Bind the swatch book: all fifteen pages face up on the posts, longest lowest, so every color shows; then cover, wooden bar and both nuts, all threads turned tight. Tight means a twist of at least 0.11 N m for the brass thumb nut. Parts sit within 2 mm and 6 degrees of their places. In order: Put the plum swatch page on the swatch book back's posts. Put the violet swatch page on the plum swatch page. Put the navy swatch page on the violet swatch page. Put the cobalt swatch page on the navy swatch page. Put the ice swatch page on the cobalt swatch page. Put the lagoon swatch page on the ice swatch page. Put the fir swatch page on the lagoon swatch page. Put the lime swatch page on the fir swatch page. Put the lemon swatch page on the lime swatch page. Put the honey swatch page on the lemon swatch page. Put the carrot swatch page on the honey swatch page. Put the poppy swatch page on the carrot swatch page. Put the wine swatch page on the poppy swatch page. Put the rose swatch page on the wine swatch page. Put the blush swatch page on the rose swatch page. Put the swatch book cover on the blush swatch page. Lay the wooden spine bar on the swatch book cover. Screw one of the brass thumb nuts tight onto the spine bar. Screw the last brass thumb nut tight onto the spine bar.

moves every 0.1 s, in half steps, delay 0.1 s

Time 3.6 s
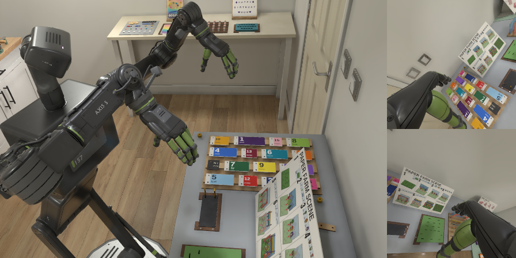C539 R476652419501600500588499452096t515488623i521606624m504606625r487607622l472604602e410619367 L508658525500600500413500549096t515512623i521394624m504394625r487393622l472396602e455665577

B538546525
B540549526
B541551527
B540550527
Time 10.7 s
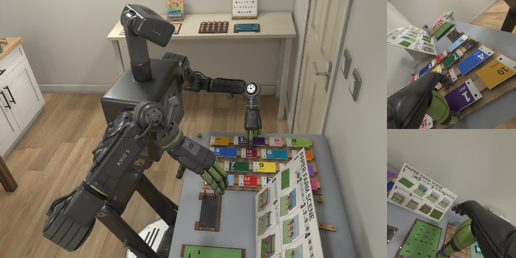C539 R489663400500600500595500470096t515488623i521606624m504606625r487607622l472604602e417654363 L540761548499600499513501599065t515493624i523413625m506413625r490459566l478461560e479715601

hold
hold
hold
L498500501
L500504500
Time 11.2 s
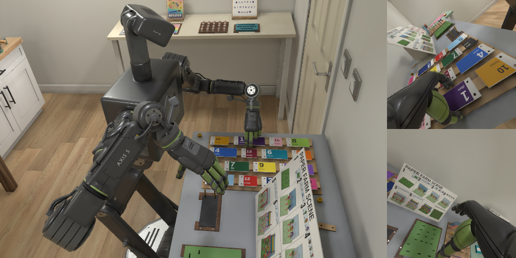C539 R489663400500600500595500470096t515488623i521606624m504606625r487607622l472604602e417654363 L540763548500600499513501599065t515493624i523413625m506413625r490459566l478461560e479716601

L500506500
L500506500
L498506501
L498506501
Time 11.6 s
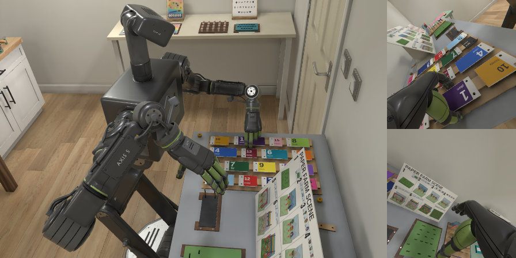C539 R489663400500600500595500470096t515488623i521606624m504606625r487607622l472604602e417654363 L540764548500600499513501599065t515493624i523413625m506413625r490459566l478461560e479716600

L500498500
Lm501499500
hold
hold
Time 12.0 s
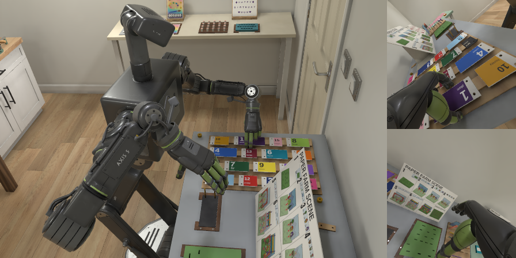C539 R489663400500600500595500470096t515488623i521606624m504606625r487607622l472604602e417654363 L540764548500600498513502599065t515493624i523413625m506413625r490459566l478461560e479716600

hold
L498498501
Lt500494500i500506500m500505500
hold
Lt500494500i500506500m500505500
Lt500499500i500501500m499500500
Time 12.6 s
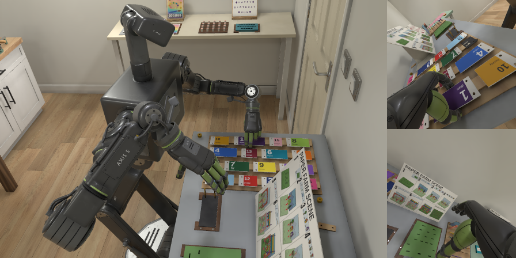C539 R489663400500600500595500470096t515488623i521606624m504606625r487607622l472604602e417654363 L540764548500600499513501599057t515489624i523418625m507417625r490459566l478461560e479716600

Lt500495500i500502500m500501500r500500498l501500498
Lr500500497l501500497
L500496500t500494500i500503500m500502500
L500488500r500500497l500500497
L497474497500502500500i500504500m500503500r500500497
L491456486500508500500l500499498
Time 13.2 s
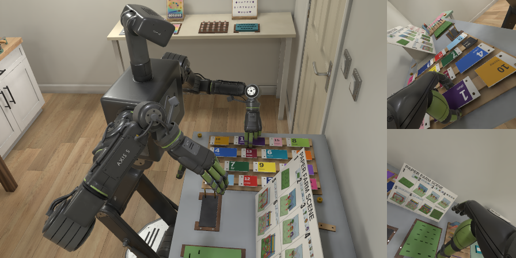C539 R489663400500600500595500470096t515488623i521606624m504606625r487607622l472604602e417654363 L540763548500600499513501599055t515488624i524418625m506417625r490459563l479461557e479716601

L484442467500516500500r500499498
L470436444500524500500
L459442422500534500500
L452458406500542500500
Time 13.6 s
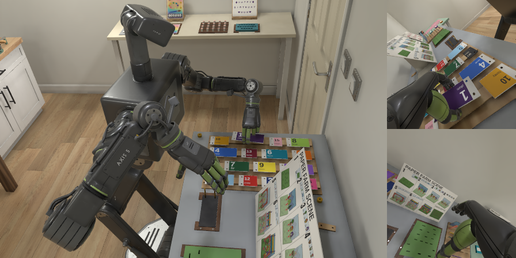C539 R489663400500600500595500470096t515488623i521606624m504606625r487607622l472604602e417654363 L536752541500600499525501597055t515488624i524419625m507418625r490459560l479460555e483714601

L447474395498548501500e556530443
L443488390498550501500
L443494388500550500500e566524423
L442498386500552500500e573514417
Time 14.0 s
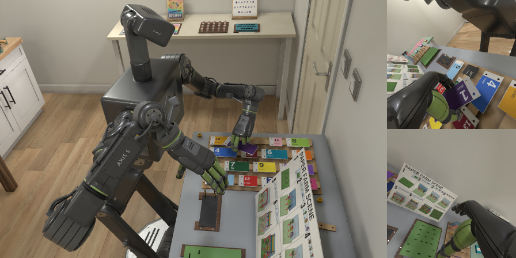C539 R489663399500600500595500470096t515488623i521606624m504606625r487607622l472604602e417654363 L525746519499600499556501583055t515488624i524419625m507418625r490459560l479460555e495719590

L443498388499552502500e575506410
L441498388499550502500e575498402
L440498387498550501500e568492389
L440500387498552501500t502495500e556490374
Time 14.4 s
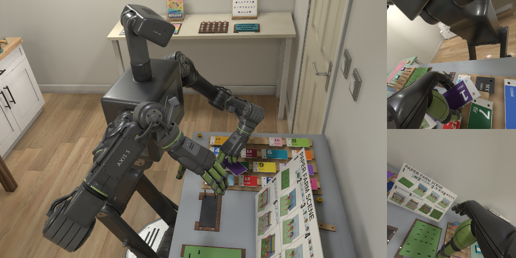C539 R489663399500600500595500470096t515488623i521606624m504606625r487607622l472604602e417654363 L512745494499600500584501555055t515488624i524419625m507418625r490459560l479460555e512721570

L440500387498552501500e544484363
L438500387498552501500e546464363
L439504391498550501500e542444366
L447510403500544500500e517450371
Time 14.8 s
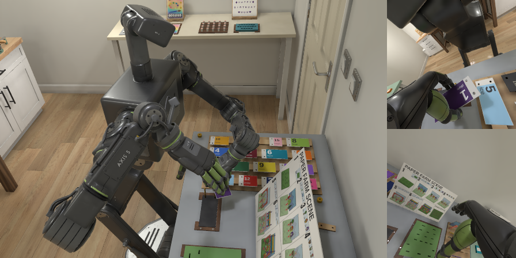C539 R489663399500600500595500470096t515488623i521606624m504606625r487607622l472604602e417654363 L499746469499600500598501518055t516488625i524419625m507418625r490459560l479460555e523716541

L456512417498538501500e492466385
L467510441499528502500e487474416
L479506467498516501500e495476449
L490502488t499494500m499501500
